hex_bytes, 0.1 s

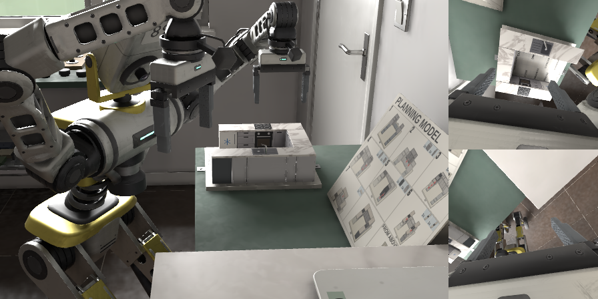R -61 318 812, 0 100 0, -49 0 -87, 110. L 142 436 1344, 0 100 0, -100 0 -4, 110. Base. Camera 648, 0 40 92, 100 0 0

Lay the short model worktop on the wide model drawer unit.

done
